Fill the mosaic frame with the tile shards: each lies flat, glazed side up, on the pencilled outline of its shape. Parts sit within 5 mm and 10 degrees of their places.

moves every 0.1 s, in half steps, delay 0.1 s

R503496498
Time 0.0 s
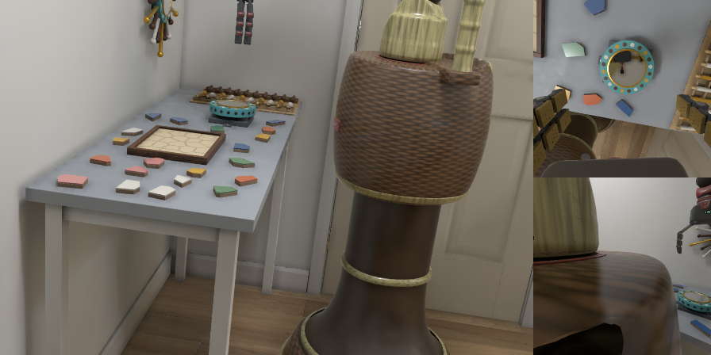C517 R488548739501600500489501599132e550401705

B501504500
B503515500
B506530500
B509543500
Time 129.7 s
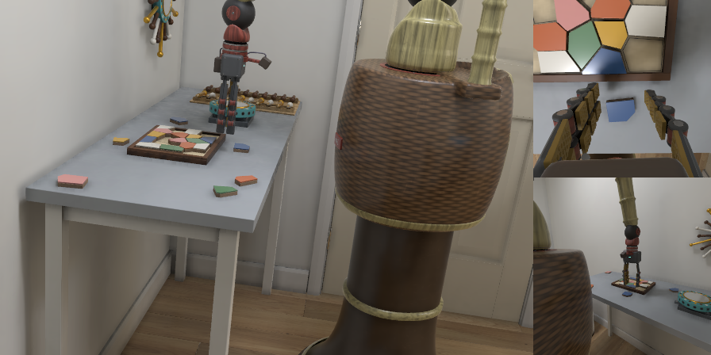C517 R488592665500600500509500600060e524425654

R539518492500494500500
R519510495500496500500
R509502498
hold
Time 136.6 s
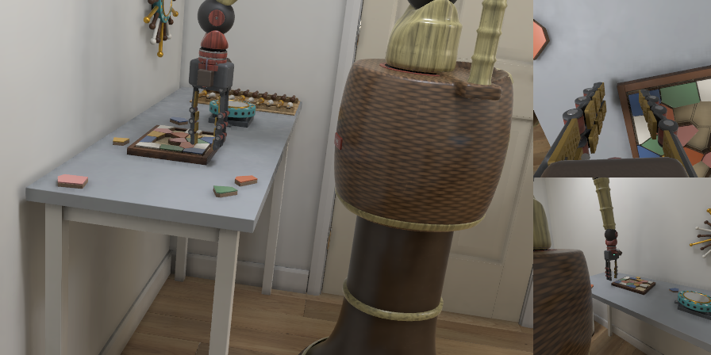C517 R476592623500600501405500532045e518426626

R555502434497534500500
R555504434497534500500
R553506435498534501500
R550506441500532500500
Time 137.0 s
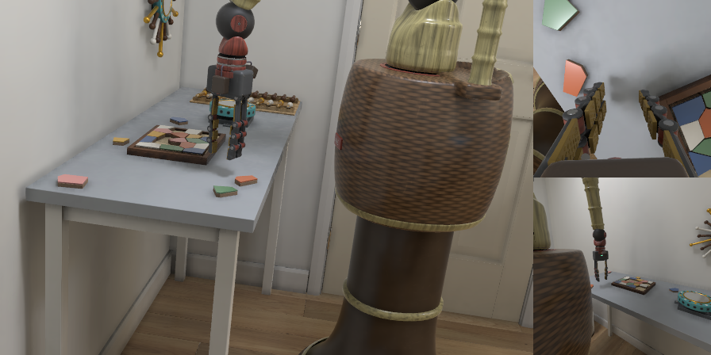C517 R488593609500600501416500554045e522425616

R545506447499530498500
R534508463497522500500
R523506477497514500500
R511502491
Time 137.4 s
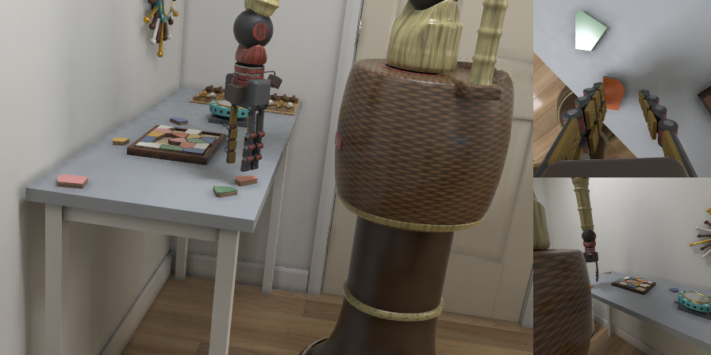C517 R497595597500600501429499570045e526425608

hold
hold
hold
R501506502
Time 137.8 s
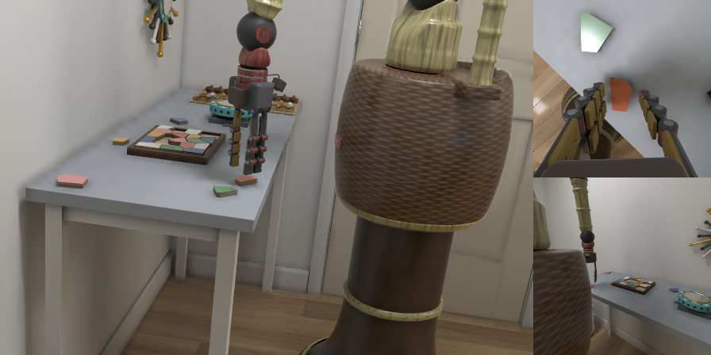C517 R498595596500600501430500572045e526426607

R502516499
R503524500
R501522502
R502516503
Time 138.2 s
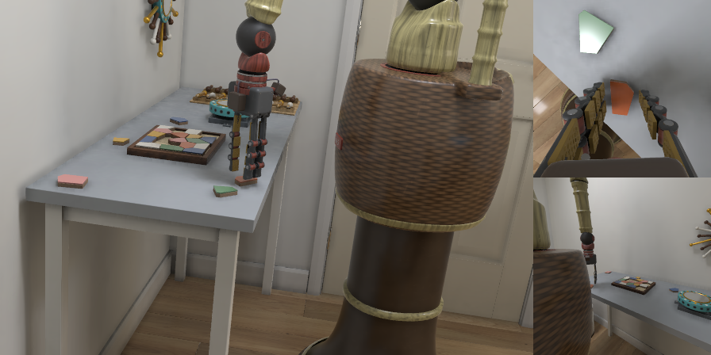C517 R498598596501600501430500572045e524429606

R501508502500500500485
hold
R501498502
hold
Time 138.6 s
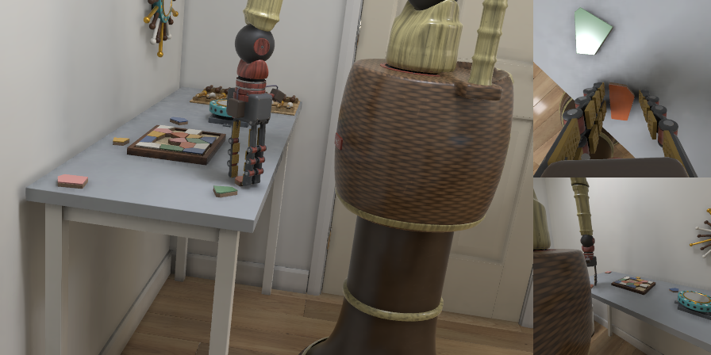C517 R498601596501600501430500572045e522431605

hold
hold
R501494502
R501476502500500500497
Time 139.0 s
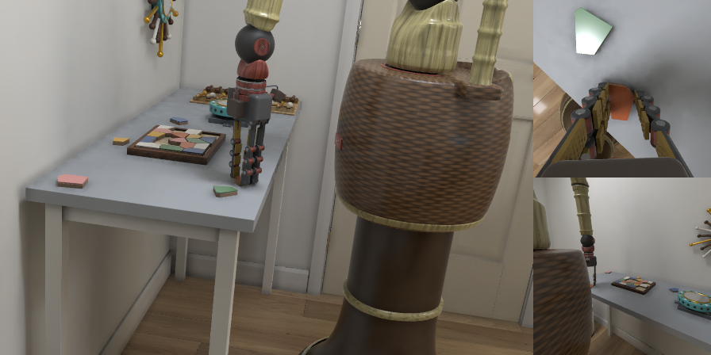C517 R498601596501600501430500572033e522431605

R500458503500502500500
R495458509498510501500
R489470519500520500500
R475480530500536500500
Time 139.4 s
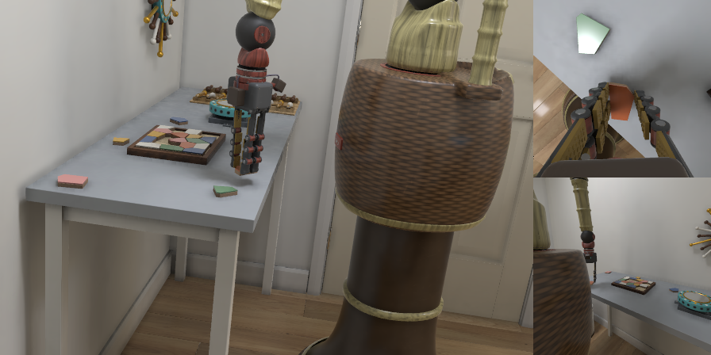C517 R497595597500600500434500575033e525426607

R464484538500550500500
R457486546500558500500
R455486550500564500500
R454484551500566500500
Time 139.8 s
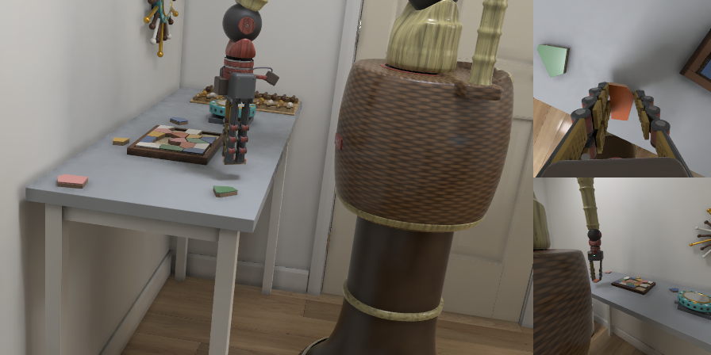C517 R489592605501600500465500594033e524425613

R457484552500566500500
R457488552500566500500
R455494550501566502500
R454496551501566502500
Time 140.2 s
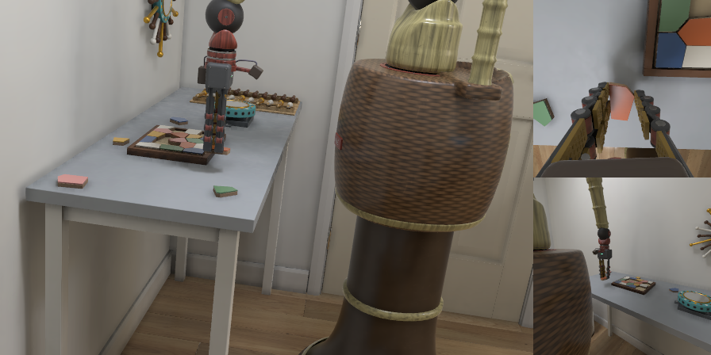C517 R479590615501600499513500599033e521425621

R454498551500564500500
R454498551500566500500
R455498550500566500500
R455496550501566502500
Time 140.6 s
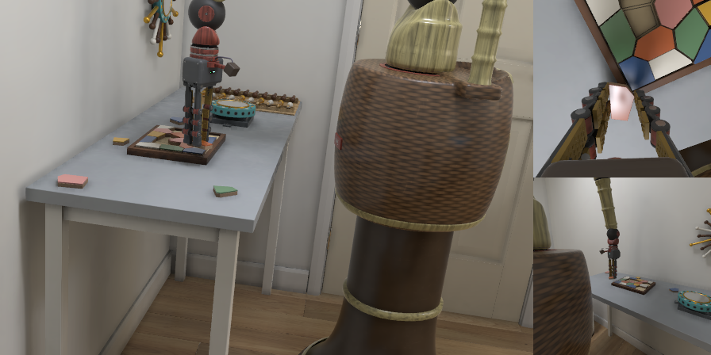C517 R469590625501600499557500582033e517427628

R455496550503566500500
R455494550501566502500
R455494550500564500500
R455496550500564500500
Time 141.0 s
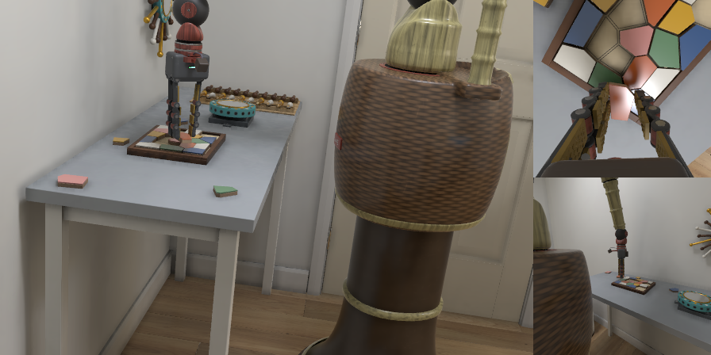C517 R459590635501600499589499546033e513430634

R455500550500564500500
R459502545501562502500
R465506540501554502500
R474512528501540502500
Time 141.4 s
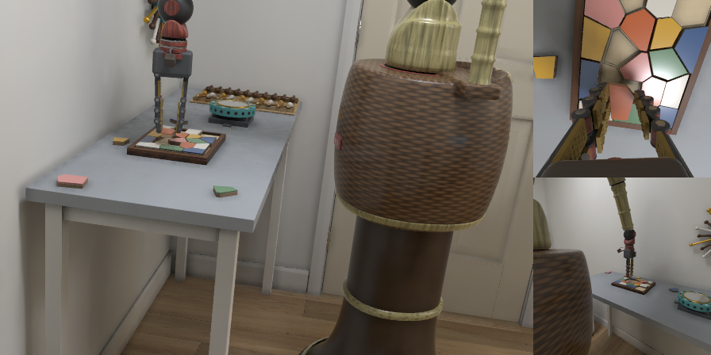C517 R450591645501600499600499503033e509434640

R482516519501526502500
R493510508
Re478504504
R503496500500500500500
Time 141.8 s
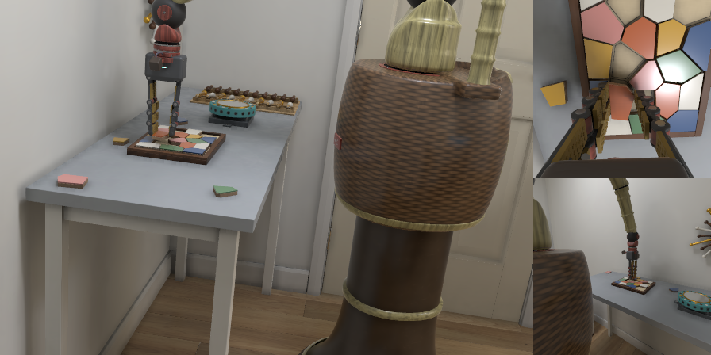C517 R446594649501600499599499487033e506438643

R504498499500500500500
hold
R502498499
R503500500
